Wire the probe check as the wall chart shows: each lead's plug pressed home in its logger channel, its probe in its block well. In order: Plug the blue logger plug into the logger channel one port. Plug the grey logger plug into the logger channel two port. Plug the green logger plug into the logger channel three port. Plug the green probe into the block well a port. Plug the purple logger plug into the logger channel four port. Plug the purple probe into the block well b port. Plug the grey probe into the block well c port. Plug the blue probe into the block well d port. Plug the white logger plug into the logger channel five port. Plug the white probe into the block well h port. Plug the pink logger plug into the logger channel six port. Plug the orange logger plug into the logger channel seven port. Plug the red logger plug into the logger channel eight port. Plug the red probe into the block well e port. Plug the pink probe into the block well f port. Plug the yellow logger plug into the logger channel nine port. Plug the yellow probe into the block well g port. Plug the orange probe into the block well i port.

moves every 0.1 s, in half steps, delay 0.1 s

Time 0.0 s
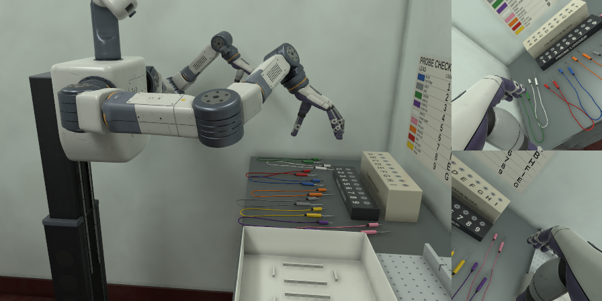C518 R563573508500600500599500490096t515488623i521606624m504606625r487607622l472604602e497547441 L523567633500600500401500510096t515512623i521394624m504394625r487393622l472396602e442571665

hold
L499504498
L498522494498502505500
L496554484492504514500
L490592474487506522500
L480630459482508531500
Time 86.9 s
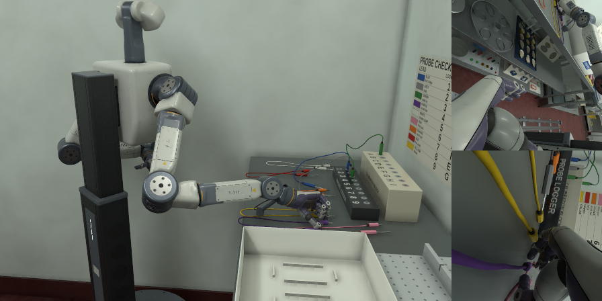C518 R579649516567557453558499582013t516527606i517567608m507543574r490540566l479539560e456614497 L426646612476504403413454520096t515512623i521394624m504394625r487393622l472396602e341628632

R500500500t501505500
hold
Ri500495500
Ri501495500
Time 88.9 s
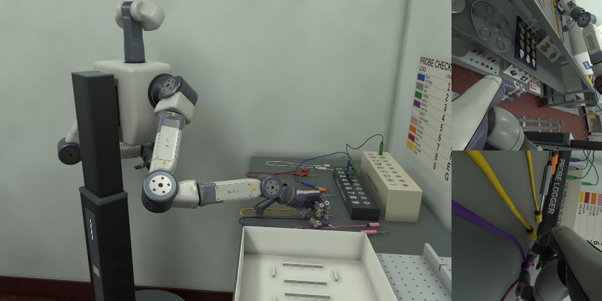C518 R579648516567557453558499582002t518533608i519555610m507543568r491540560l479539554e455613496 L426646612476504403413454520096t515512623i521394624m504394625r487393622l472396602e341628632

hold
hold
R502498499m500501498r499501499l500501499
R502490499
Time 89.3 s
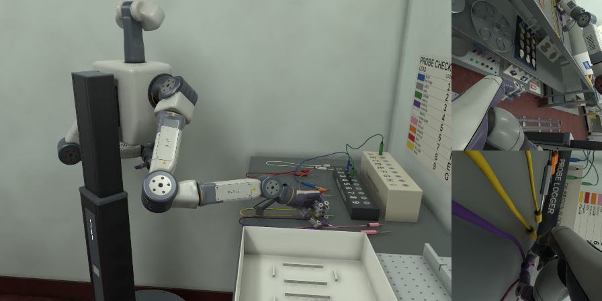C518 R579648516567557453558499582002t518533608i519555610m507543565r491541557l479540552e455613496 L426646612476504403413454520096t515512623i521394624m504394625r487393622l472396602e341628632

R503472501500502500500
R500450506504504500500t501517489i504479485m500501499r500501499l500501499
R504424516511510500500t500512492i503483489m500501498r500501498l500501498
R511406523520516501500t500510494i503486491
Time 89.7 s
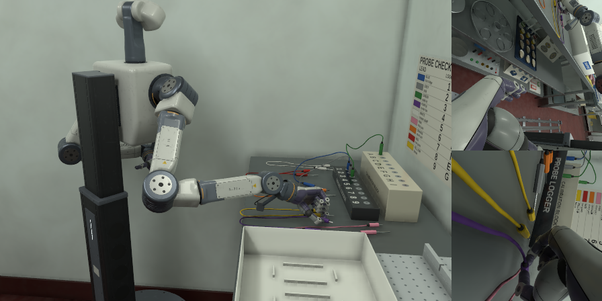C518 R579644517566558453559499581002t518533608i519555610m507544563r490542557l478541552e456612496 L426646612476504403413454520096t515512623i521394624m504394625r487393622l472396602e341628632

R525394535533524502500r500501499
R533390547542532503500m500500501
R540398553549538504500
R543412554551540504500
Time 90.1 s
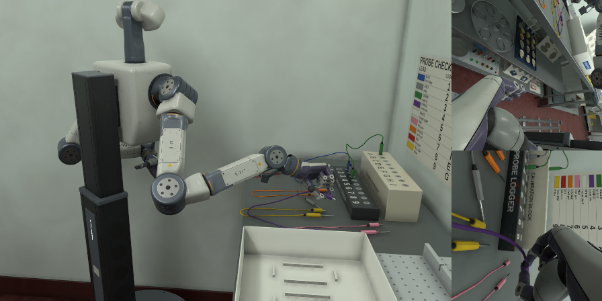C518 R582625523559568456570485570003t518533608i518555610m507545561r490543555l478542550e464617499 L426646612476504403413454520096t515512623i521394624m504394625r487393622l472396602e341628632

R543432556553542503500
R542448559553542503500
R542464557553542503500
R543474556553542505500
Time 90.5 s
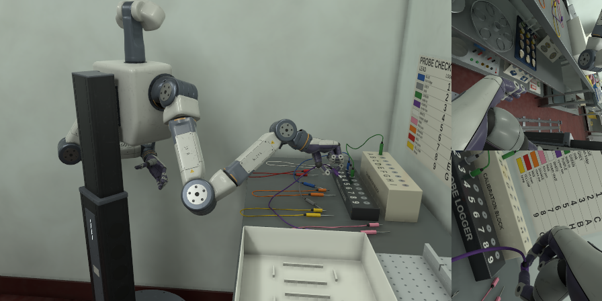C518 R590612534546583468586468540003t518533608i518555610m507545562r490543555l478542550e484624512 L426646612476504403413454520096t515512623i521394624m504394625r487393622l472396602e341628632

R543488554553542505500
R543494556553542503500
R542504557553542503500
R541508555553542503500
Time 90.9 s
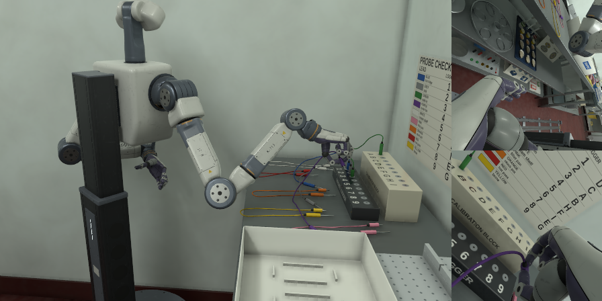C518 R597609546537592488593463502003t518533608i518555610m507545562r490543555l478542550e499628528 L426646612476504403413454520096t515512623i521394624m504394625r487393622l472396602e341628632

R541516555555542502500
R541522555555542502500
R539528556553540503500t500511493i503485490r500500501l500500501
R538534554553540503500t500510494
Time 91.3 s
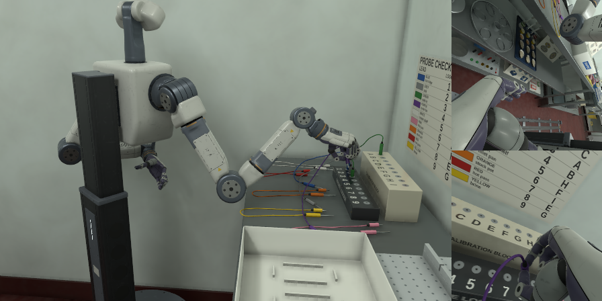C518 R605612557535593512589471465003t518533608i518555610m507545562r490543555l478542550e506630547 L426646612476504403413454520096t515512623i521394624m504394625r487393622l472396602e341628632

R537544552551540504500
R534552549546536503500
R526554539536530503500t500511493
R517550528526522501500t500510494
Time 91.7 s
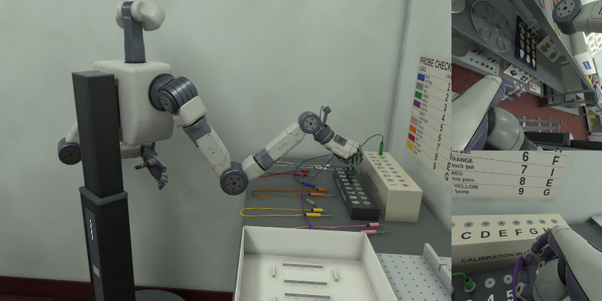C518 R612619568538586533577491436003t518533608i519555610m507545563r490543556l478542551e508630565 L426646612476504403413454520096t515512623i521394624m504394625r487393622l472396602e341628632

R510540515515514500500
R505530507
hold
R500506500500500500500
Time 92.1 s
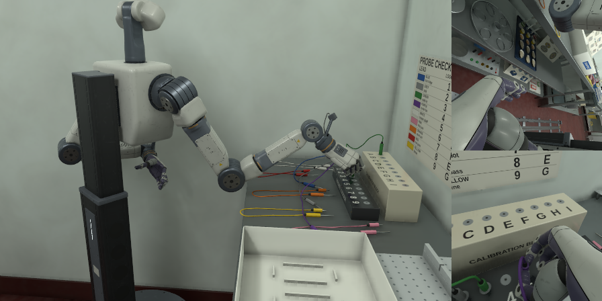C518 R615627573541582540569500428003t518533608i519555610m507545563r490543556l478542551e506630572 L426646612476504403413454520096t515512623i521394624m504394625r487393622l472396602e341628632

hold
R499500498
hold
R503502503
R508504510
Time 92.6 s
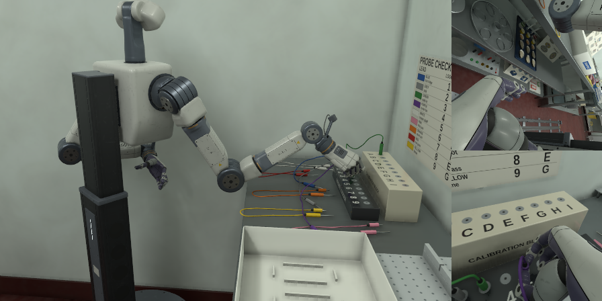C518 R615628572541582540569500428003t518533608i519555610m507545563r490543556l478542551e505631572 L426646612476504403413454520096t515512623i521394624m504394625r487393622l472396602e341628632

R515506522e509494496
R521508531498500501500e514492486
R522508534496500501500e518490485
R519510527
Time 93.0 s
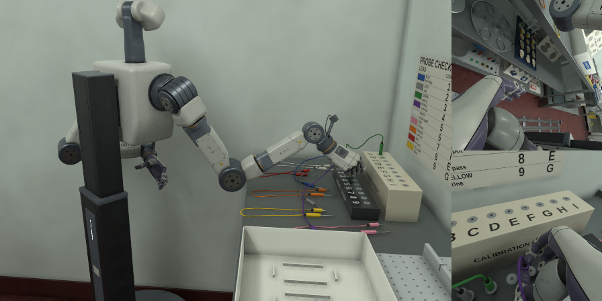C518 R617629576541582539569500428003t518533608i519555610m507545563r490543556l478542551e507630571 L426646612476503403413454520096t515512623i521394624m504394625r487393622l472396602e341628632

R514508518
R506508509
R501510504
R500512500
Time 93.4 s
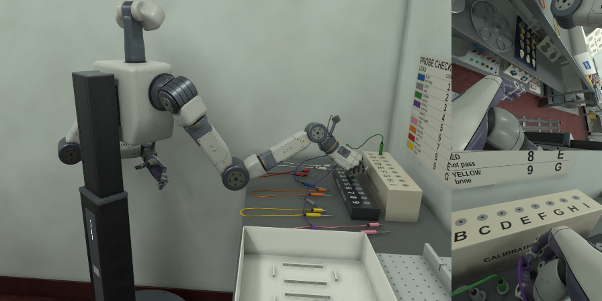C518 R620631580540583538569500428003t518533608i519555610m507545563r490543556l478542551e509628571 L426646612476503403413454520096t515512623i521394624m504394625r487393622l472396602e341628632

R499514498
R500512500
R500512500
R500512500
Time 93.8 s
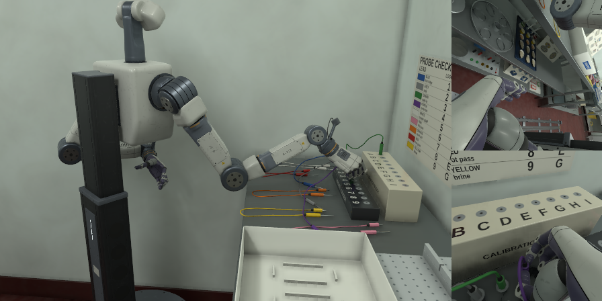C518 R620633580540583538569500428003t518533608i519555610m507545563r490543556l478542551e508629571 L426646612476504403413454520096t515512623i521394624m504394625r487393622l472396602e341628632

R498512501
R498510501t501512493i503483489
Rt501514491i503482487
Rt502516490i504480486
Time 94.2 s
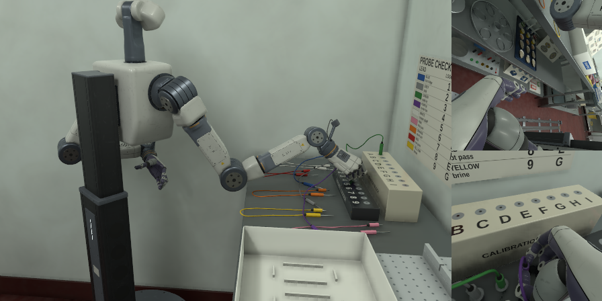C518 R620634580541583538569499428002t518533607i519555610m507545563r490543556l478542551e507629570 L426646612476504403413454520096t515512623i521394624m504394625r487393622l472396602e341628632

Rt502518489i505478484
Rt502521486i506476481
R499510503
R499516503
